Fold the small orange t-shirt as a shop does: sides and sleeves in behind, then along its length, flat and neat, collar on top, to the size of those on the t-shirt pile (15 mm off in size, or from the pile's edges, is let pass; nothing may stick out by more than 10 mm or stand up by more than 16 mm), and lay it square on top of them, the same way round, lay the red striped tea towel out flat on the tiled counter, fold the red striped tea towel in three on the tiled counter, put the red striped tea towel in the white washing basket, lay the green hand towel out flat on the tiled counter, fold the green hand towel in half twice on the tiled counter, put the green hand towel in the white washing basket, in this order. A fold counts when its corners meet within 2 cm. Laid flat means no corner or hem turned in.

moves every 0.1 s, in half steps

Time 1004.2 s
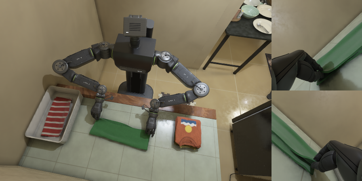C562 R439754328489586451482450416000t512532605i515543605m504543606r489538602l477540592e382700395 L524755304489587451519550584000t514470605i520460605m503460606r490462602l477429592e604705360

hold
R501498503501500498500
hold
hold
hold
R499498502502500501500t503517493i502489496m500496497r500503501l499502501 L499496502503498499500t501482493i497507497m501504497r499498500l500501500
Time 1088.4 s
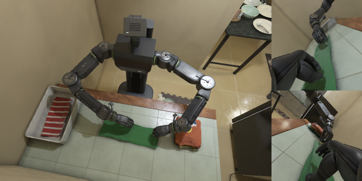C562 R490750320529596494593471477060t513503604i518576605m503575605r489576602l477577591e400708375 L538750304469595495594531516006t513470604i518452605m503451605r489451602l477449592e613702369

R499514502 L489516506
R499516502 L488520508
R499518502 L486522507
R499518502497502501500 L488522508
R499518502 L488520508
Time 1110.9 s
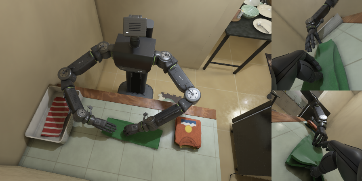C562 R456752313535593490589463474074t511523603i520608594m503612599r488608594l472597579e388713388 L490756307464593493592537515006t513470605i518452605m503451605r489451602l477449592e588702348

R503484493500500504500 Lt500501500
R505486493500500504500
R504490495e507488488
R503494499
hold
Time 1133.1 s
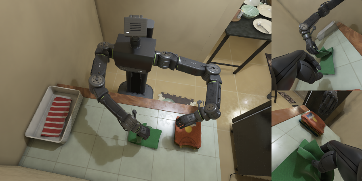C562 R516735300493600502596507471002t515537602i518553604m504551606r489548602l477549592e446689359 L570722313474596494593527524006t512470604i518452605m503451605r489451602l477449592e624697388

R513498499499504497500e514516497
R516498498499506497500e519512497
R519498497499506497500e519510502
R519496497499508497500
R519498497499508497500
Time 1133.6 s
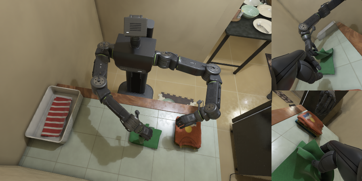C562 R520735299495600502595505468002t514537602i518553604m504551606r489548602l477549592e449691358 L570722313474596494593527524006t512470604i518452605m503451605r489451602l477449592e624697388

R520498500499506497500
R518498499499506497500
R513498499
R508498501499504497500
hold
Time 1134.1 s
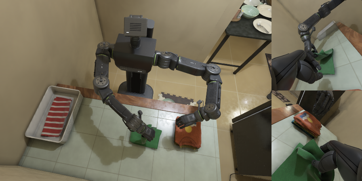C562 R524735298497600501593504464002t514537602i518553604m504551606r489548602l477549592e452691358 L570722313474596494593527524006t512470604i518452605m503451605r489451602l477449592e624697388

hold
hold
hold
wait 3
R498500499
R498500495499500497500
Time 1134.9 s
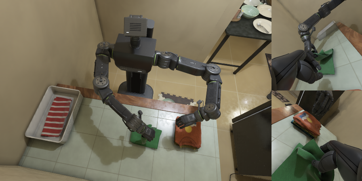C562 R524735298497600501593503464002t514537602i518553604m504551606r489548602l477549592e452692358 L570722313474596494593527524006t512470604i518452605m503451605r489451602l477449592e624697388

R497502492498500495500
R496502489496502494500
R495504487496502494500
R495504487496502494500
R496502489498502495500l500499500
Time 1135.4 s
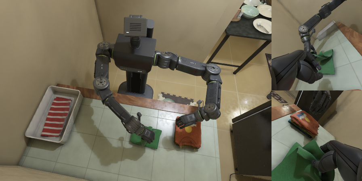C562 R523736294501600499593499463002t514537602i518553604m504551606r489548602l477549592e452694358 L569722313474596494593527524006t512470604i518452605m503451605r489451602l477449592e624697388

R497502492498502495500
R498500495
R498500499
hold
hold
R498504504
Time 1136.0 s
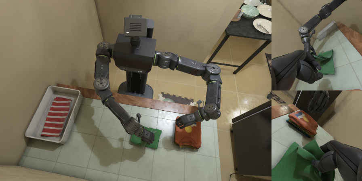C562 R523736293503600499593497462002t514537602i518553604m504551606r489548602l477548592e452695358 L570722313474596494593527524006t512470604i518452605m503451605r489451602l477449592e624697388

R498510504
R500518504500498500500
R502522505
R503524508500496500500
R503524508499496502500
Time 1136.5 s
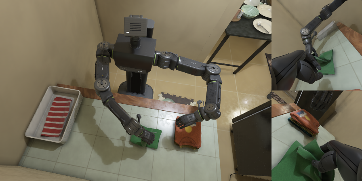C562 R524741293503600499593497464002t514537602i518553604m504551606r489548602l477548592e453697358 L570722313474596494593527524006t512470604i518452605m503451605r489451602l477449592e624697388

R506524507499496502500
R508526508500494504500
R509526508502494505500
R511524509502494505500
R511522509502496505500
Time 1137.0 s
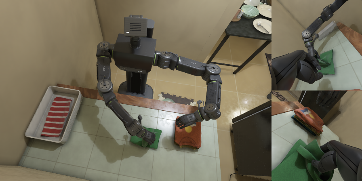C562 R526746294500600500594500467002t514537602i518553604m504551606r489548602l477548592e457700358 L570722313474596494593527524006t512470604i518452605m503451605r489451602l477449592e624697388

R511520511500494504500
R509518510500494504500
R509516510500496504500
hold
hold
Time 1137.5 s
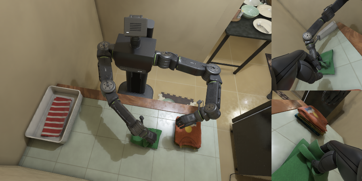C562 R528750296497600500595503470002t515537602i518553604m504551606r489548602l477548592e461702359 L570722313474596494593527524006t512470604i518452605m503451605r489451602l477449592e624697388

hold
hold
hold
R498498506
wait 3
R499494506501498498500
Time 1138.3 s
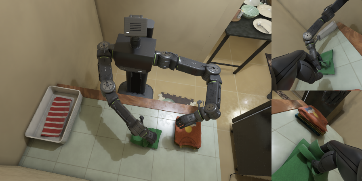C562 R528750296497600500595503470002t515537602i518553604m504551606r489548602l477548592e460702359 L570722313474596494593527524006t512470604i518452605m503451605r489451602l477449592e624697388

R501490507501496498500
R502488510501494498500
R504488511501494498500
R503490512501494498500
R503494512501494498500
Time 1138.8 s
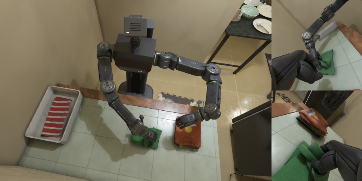C562 R529748297498600501596502474002t515537602i518553604m504551606r489548602l477548592e461702359 L570722313474596494593527524006t512470604i518452605m503451605r489451602l477449592e624697388

R503500512500492500500
R503504512500492500500
R503506512500494500500
R502508512500494500500
R501506509
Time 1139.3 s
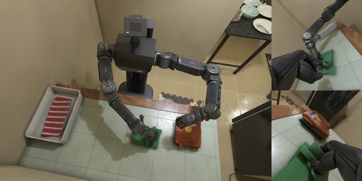C562 R530749299498600501598502478002t515537602i518553604m504550606r489548602l477548592e461702359 L570722313474596494593527524006t512470604i518452605m503451605r489451602l477449592e624697388

hold
hold
hold
R498498504499500497500t502523487i499488496l500501500
R500498504498500495500t500509497i499498501m499500500r500509503l498510501
R500496504497500492500t498478505i500516503m499522502r500523504l498524500
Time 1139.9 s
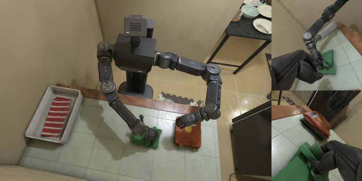C562 R531750299499600501598501479003t515537603i518554605m504551606r489550603l476551592e460703359 L570722313474596494593527524006t512470604i518452605m503451605r489451602l477449592e624697388

R501496503497502492500t498457502i500530501m499534500r500532501l499531497
R501496503498502490500t498453498i500533497m500529499r501531497l501527493e490500498
R503496503498502490500t500471496i500520496m500520497r501520496l501514495
R505494504496500489500i500507498l502507496
R505492504497500488500t500497499
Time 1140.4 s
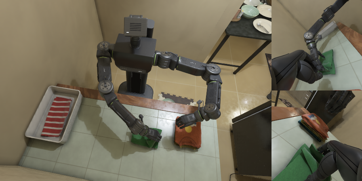C562 R532749299506600499598494479081t513490603i518587605m503589606r490589602l476585587e457703358 L570722313474596494593527524006t512470604i518452605m503451605r489451602l477449592e624697388

R506492502497500488500
R506490502498500488500r500501500
R506490502498500490500l499502499
R506488502498500490500
R506490502498500490500
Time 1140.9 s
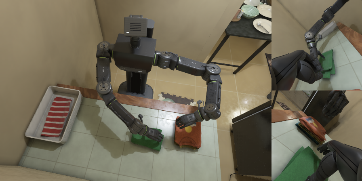C562 R534748299513599497597486479081t513489603i518589604m503590605r490590602l476587586e455705358 L570722313474596494593527524006t512470604i518452605m503451605r489451602l477449592e624697388

R506490502
R503492503498500495500
hold
hold
hold
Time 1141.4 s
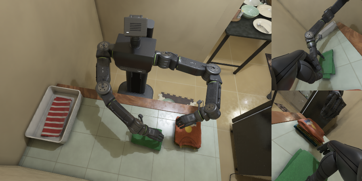C562 R535746299517598496596482479081t513489603i518589604m503590605r490590602l476588586e454705358 L570722313474596494593527524006t512470604i518452605m503451605r489451602l477449592e624697388

hold
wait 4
R486496507501500503500
R476492509502500505500
R464490513503498508500
R457490514503498508500
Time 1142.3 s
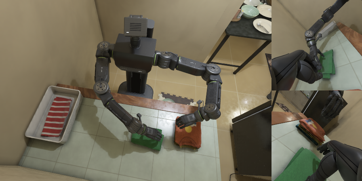C562 R532746300515599497597485479081t513489603i518589604m503590605r490590602l476588586e451704358 L570722313474596494593527524006t512470604i518452605m503451605r489451602l477449592e624697388

R454490515502498510500
R450492516502498510500
R448494515504498511500e465482500
R445494516503498512500
R443496517503498512500
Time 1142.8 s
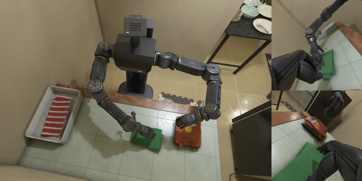C562 R521744302507600499598492480081t513489603i518589604m503590605r490590602l476588586e442701358 L570722313474596494593527524006t512470604i518452605m503451605r489451602l477449592e624697388

R441498516503500514500
R436500516504500515500
R435502516504500517500
R435506516504500517500
R437510514504500517500e468486508
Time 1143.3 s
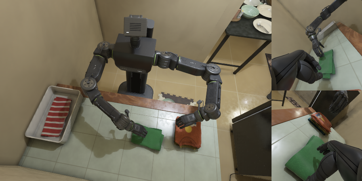C562 R508745305496600501598504480081t513489603i518589604m503590605r490590602l476588586e433698359 L570722313474596494593527524006t512470604i518452605m503451605r489451602l477449592e624697388

R445512511504500515500e478488506
R457514510504500515500
R469520506503500512500
R478526506502500512500
R487532505501500509500
